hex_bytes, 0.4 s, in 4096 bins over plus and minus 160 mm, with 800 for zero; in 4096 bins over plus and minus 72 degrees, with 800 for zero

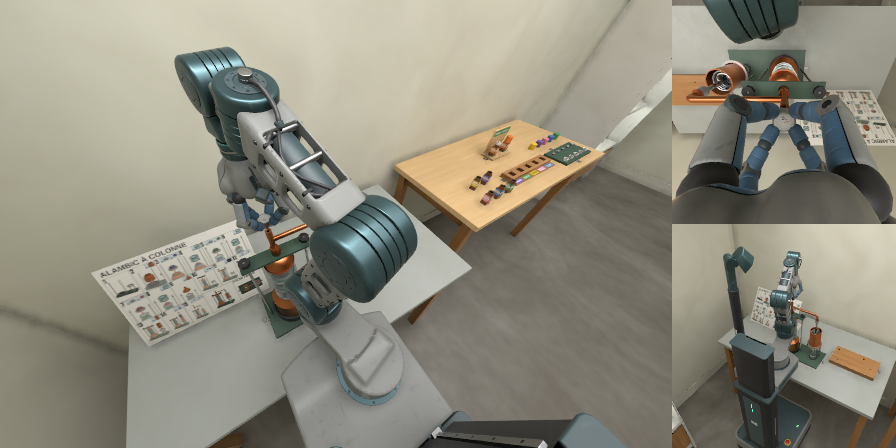R -159 358 339, 0 100 0, -97 0 25, 25, tips 0 -21 156, 22 0 156, 0 23 156, -22 0 156. Base. Camera 837, 0 75 67, 100 0 0

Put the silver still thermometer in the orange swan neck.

8047FF834800800800EF8800800800800800800800800800800800800800800800
